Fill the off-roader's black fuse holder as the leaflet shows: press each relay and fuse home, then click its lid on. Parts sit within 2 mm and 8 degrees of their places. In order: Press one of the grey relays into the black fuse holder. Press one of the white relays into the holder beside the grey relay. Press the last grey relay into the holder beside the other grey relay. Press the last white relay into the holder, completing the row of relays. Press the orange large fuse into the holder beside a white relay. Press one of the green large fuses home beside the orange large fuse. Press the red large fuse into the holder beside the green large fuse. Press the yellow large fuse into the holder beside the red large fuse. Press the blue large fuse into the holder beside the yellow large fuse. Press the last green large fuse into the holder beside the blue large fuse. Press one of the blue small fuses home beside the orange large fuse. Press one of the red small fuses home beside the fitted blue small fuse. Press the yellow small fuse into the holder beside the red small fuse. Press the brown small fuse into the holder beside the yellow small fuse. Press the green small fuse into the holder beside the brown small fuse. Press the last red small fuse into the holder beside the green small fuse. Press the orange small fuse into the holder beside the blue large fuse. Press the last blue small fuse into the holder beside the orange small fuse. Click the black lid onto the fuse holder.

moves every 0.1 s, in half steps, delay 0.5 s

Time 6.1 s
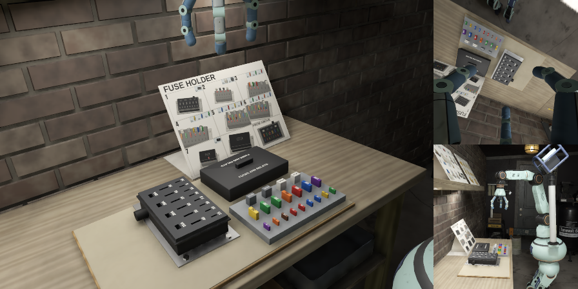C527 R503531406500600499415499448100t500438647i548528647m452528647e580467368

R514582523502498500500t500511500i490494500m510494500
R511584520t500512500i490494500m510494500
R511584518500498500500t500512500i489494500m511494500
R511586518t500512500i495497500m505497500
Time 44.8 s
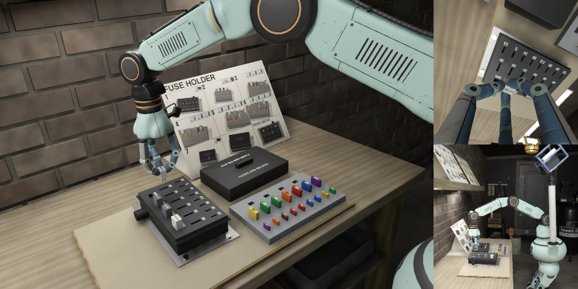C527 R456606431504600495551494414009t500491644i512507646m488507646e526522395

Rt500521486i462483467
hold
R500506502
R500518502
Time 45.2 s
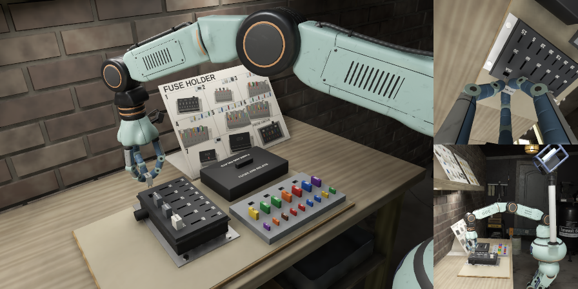C527 R451609430504600495556494417009t500491644i512507646m488507646e524528395

R500526502m538483467
R500526500
R500522500
R500516500
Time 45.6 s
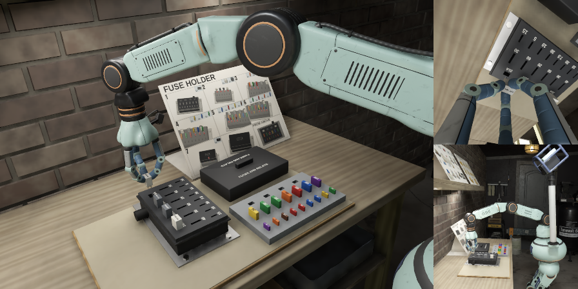C527 R450609430504600495556494417009t500491644i512507646m488507646e524528395

R500512500
R500512500
R500516500
R500518500498500499500t500520487i462484468
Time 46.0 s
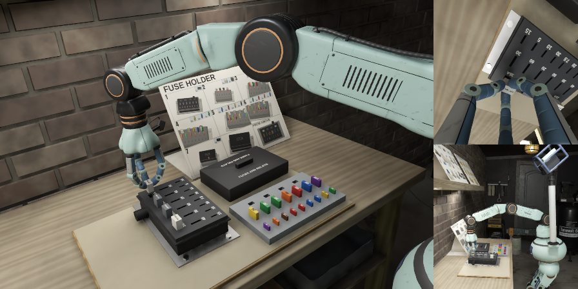C527 R450614430504600495556494417009t500491644i512507646m488507646e523530395

R500522500m537483469
R500526500
R500524498
Rt500524483i465480470m535480470
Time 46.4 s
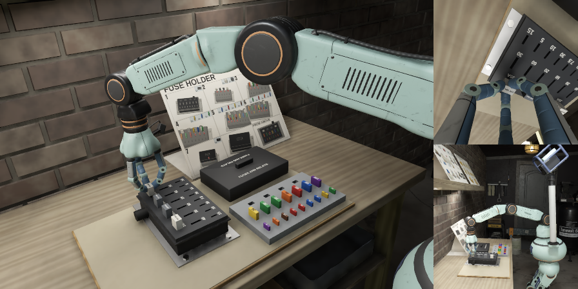C527 R450616430503600495556494417009t500491644i512507646m488507646e523532396

R500512498
R500502500
R500498500
R500498500
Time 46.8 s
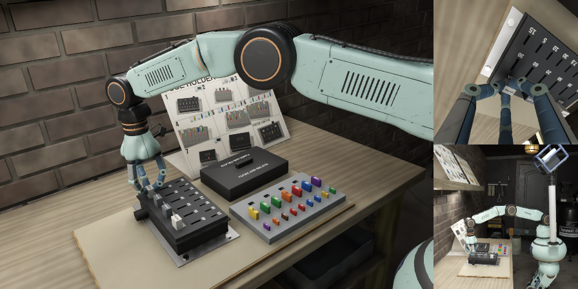C527 R450618430504600494556493417009t500491644i512507646m488507646e522534396

hold
hold
Rt500513493i480489488m520489488
Rt500499500i499500500m501500500
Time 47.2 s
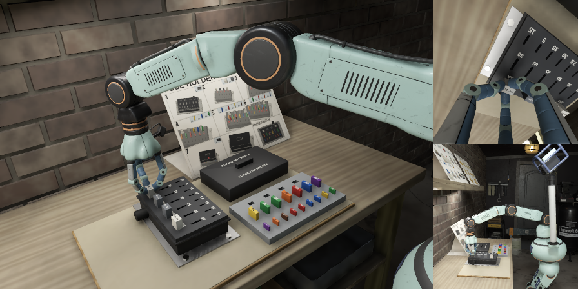C527 R450618430504600494556493417009t500491644i512506646m488506646e523533396

Rt500498500i502501500m498501500
Rt500496500i503502500m497502500
R500500500t500494500i504503499m496503499
Rt500492501i504504500m496504500
Ri503503500m498502500
hold
R500490500
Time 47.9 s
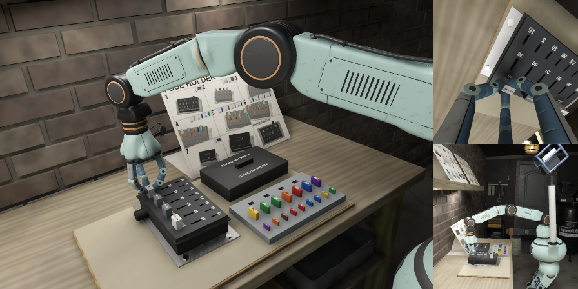C527 R450617430504600494556493417014t500488645i515507647m485507647e523533396

R500474500
R516464498500506500500
R547466498502516500500
R578474499502528501500
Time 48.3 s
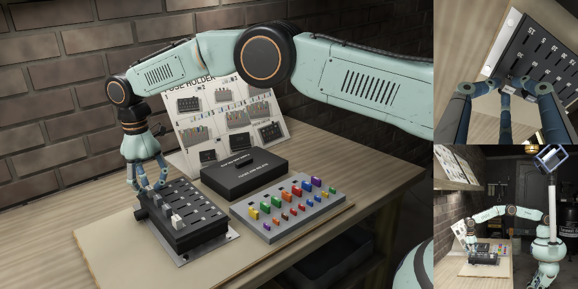C527 R450617430504600494556493417025t500481646i518510647m482510646e523533396

R602488497500542502500
R617496497502554500500
R619498497502560500500
R616500495502564500500
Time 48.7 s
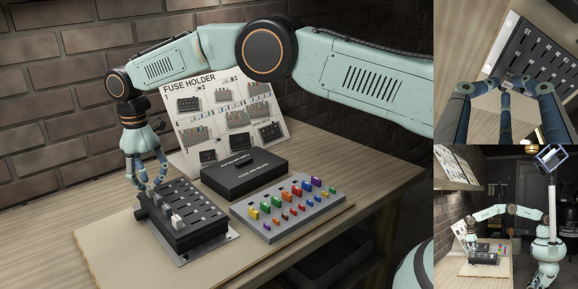C527 R453612430504600494553493415026t500480646i519511647m482510646e526523395

R613500496501566498500
R609500497501564498500
R606500496501564498500
R609502497501564498500
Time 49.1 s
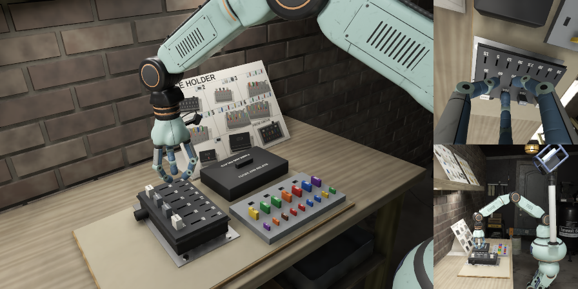C527 R476609430501600496521496402026t500480646i519511647m482510646e541500395

R611508497501562496500
R607516498501558496500
R600526497501550498500
R582532498501538498500
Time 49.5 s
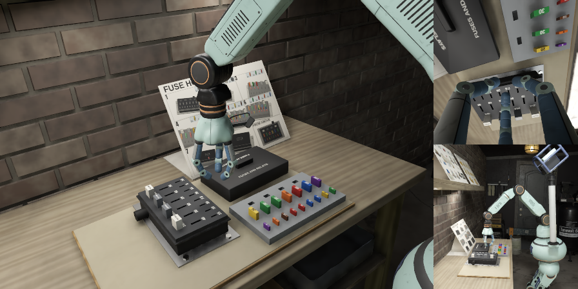C527 R500609429498600497471497404026t500480646i519511647m482510646e555487393

R562536499501528498500
R539536498501518498500
R518532499500510498500
R506522499500504498500
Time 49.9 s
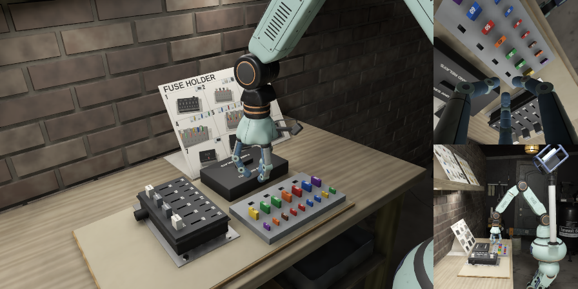C527 R522611429499600499435498424026t500480646i519511647m482510646e563482393

hold
hold
R500500500
hold
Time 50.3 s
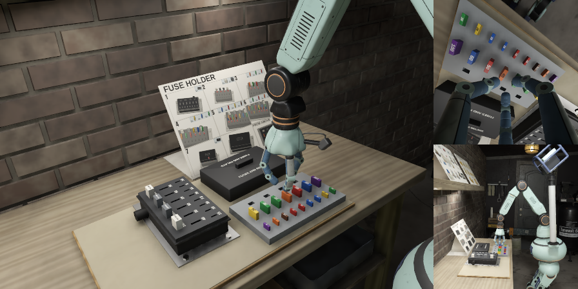C527 R536620429499600500419500441026t500480646i519511647m482510646e566483397

R500506502
R502518501
R502524501
R500522500
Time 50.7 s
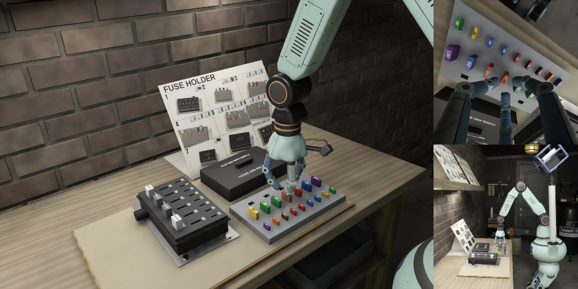C527 R536622428500600500418500442026t500480646i519511647m482510646e565484397

R500514500
hold
hold
hold
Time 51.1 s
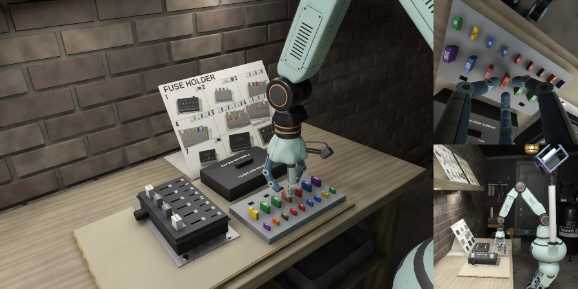C527 R537625429500600500418500442026t500480646i519511647m482510646e564486399

Rt500504500i496498500m504498500
hold
Ri496498500m504498500
Rt500504501i496497500m504498500
Ri496497500m504498500
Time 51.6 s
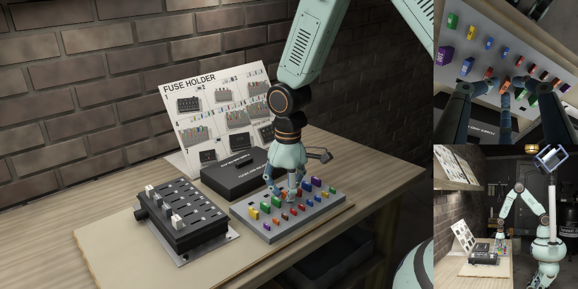C527 R537627429500600500418500442026t500480646i519511647m482510646e563487400

Rt500504500i495497500m504498500
Rt500499500i495497500m500499500
Rt500499499i494497499
Ri494496499
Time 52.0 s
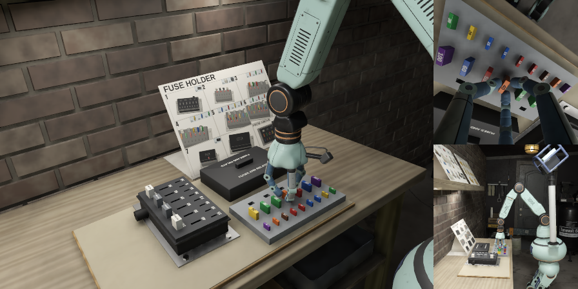C527 R537627429500600500418500442017t500484646i515508647m486508647e563487400

Ri494496499m499500500
Rt500507498i493495496m507496497
Rt500518491i481488485m521488487
Rt500528483i471481471m531482474
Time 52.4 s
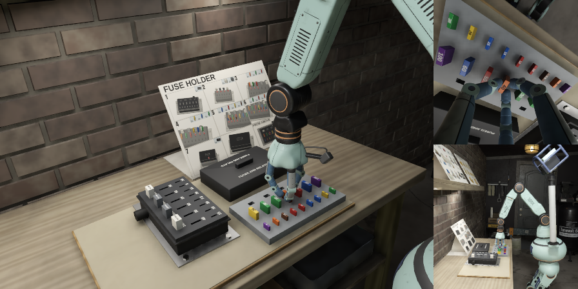C527 R537626429500600500418500442013t500484647i510507648m488507647e563487400

Rt500529480i470480468m530482471
Rm530482472
Rt500528482i471479470
hold
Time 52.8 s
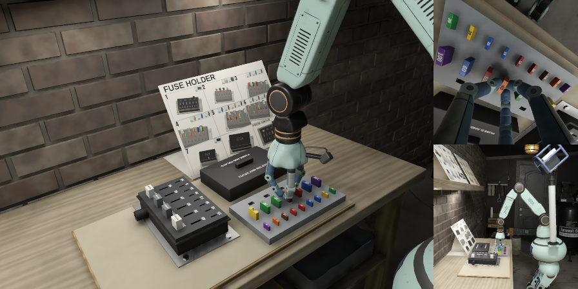C527 R537627429500600500418500442005t500485647i504505646m492505645e563487400

hold
hold
hold
R500490500
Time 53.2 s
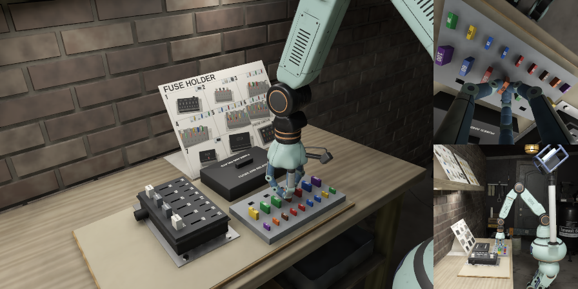C527 R537627429500600500418500442003t500487645i503506645m493506644e563487400

R500472500
R493452496500490500500
R477434489500474500500
R455432478502458500500
R436442467501444498500
R424458461500436498500
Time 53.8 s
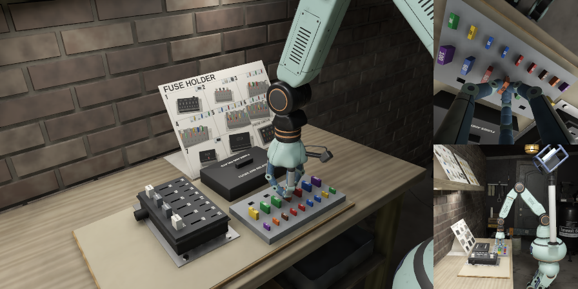C527 R537625429500600500418500442003t500487645i503506645m493506644e563486400

R422472460500434498500
R424484461500434500500
R426492461500434500500
R426496461500434500500
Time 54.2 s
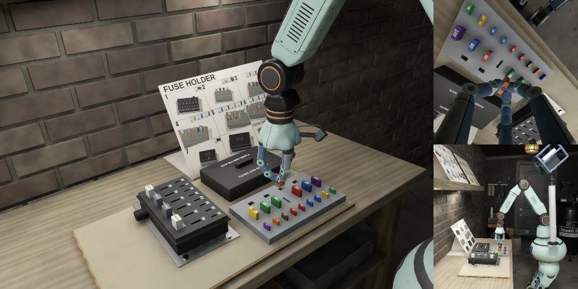C527 R528610424500600501440501420003t500487645i503506645m493506644e566478389

R424498461500434500500
R422500460500436502500
R419502456500438502500
R424504459500446502500
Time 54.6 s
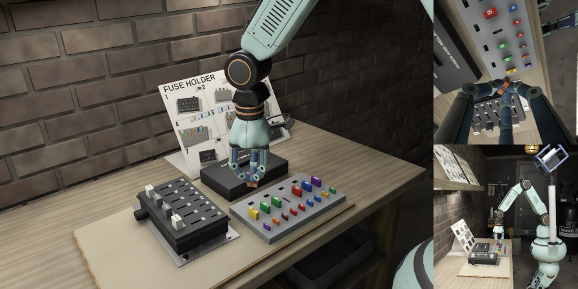C527 R511605415501600502486502401003t500487645i503506645m493506644e560479384

R434508467500460502500
R450512475500474502500
R473516484500486500500
R488514495500494500500
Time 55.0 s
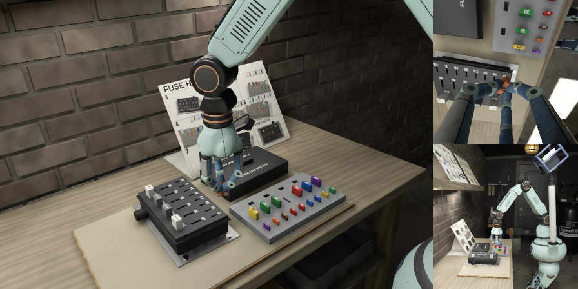C527 R496605407500600503530503405003t500487645i503506645m493506644e554482382

R496506499
R500500500499500502500
hold
hold
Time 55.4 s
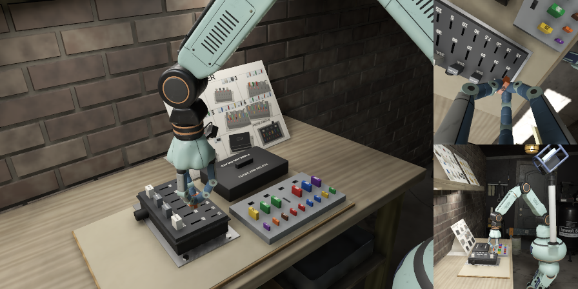C527 R483608400499600503555503417003t500487645i503506645m493506644e545488379

R504512501496500501500
R506524500492498502500
R504528501494498501500
R502526501
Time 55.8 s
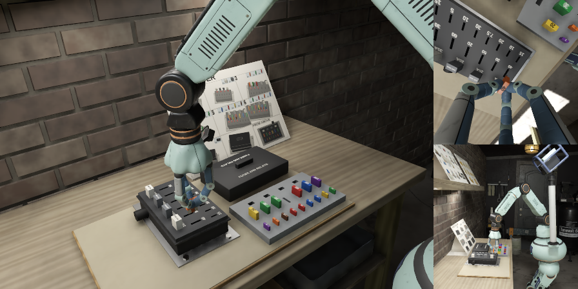C527 R482609400498600503556503417003t500487645i503506645m493506644e544488379

R500520500
R500514500
R500514500
R500516500
